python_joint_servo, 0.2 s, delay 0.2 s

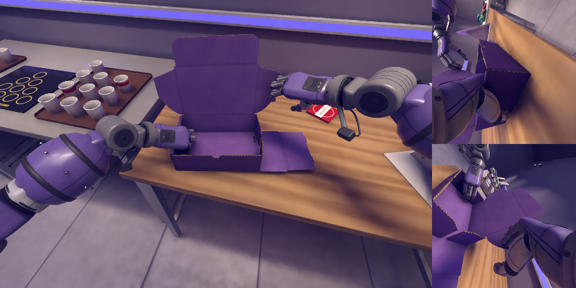R joints 87 62 -61 107 69 -30 -28, 609 -192 154, 60 1 -80, 39 87 31, 47, tips 15 16 124, 21 78 125, 4 78 125, -12 78 122. L joints 65 42 -47 99 66 -43 -72, 579 110 20, 65 -3 -76, 4 100 0, 7, tips 13 -35 124, 21 -56 124, 4 -58 124, -13 -57 121. Torso joints 378. Base. Head 0 49. Camera 179 0 474, 65 0 -76, 0 -100 0
right.servo_j([1.514, 1.086, -1.072, 1.860, 1.202, -0.516, -0.493])
right.gripper.move(0.047)
right.move_thumb(0.015, 0.016, 0.124)
right.move_index(0.021, 0.078, 0.125)
right.move_middle(0.004, 0.078, 0.125)
right.move_ring(-0.012, 0.078, 0.122)
left.servo_j([1.132, 0.737, -0.815, 1.732, 1.149, -0.756, -1.250])
left.gripper.move(0.007)
left.move_thumb(0.013, -0.035, 0.124)
left.move_index(0.021, -0.056, 0.124)
left.move_middle(0.004, -0.058, 0.124)
left.move_ring(-0.013, -0.057, 0.121)
torso.move(0.378)
base.move(0.000, 0.000, 0.000)
head.move(0.001, 0.860)

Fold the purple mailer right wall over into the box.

right.servo_j([1.429, 1.199, -1.040, 1.828, 1.676, -0.501, -0.842])
right.move_ring(-0.012, 0.079, 0.122)
left.servo_j([1.111, 0.733, -0.822, 1.709, 1.155, -0.715, -1.298])
left.gripper.move(0.000)
left.move_thumb(0.016, -0.042, 0.122)
left.move_index(0.020, -0.054, 0.123)
left.move_ring(-0.012, -0.057, 0.121)
head.move(0.003, 0.860)
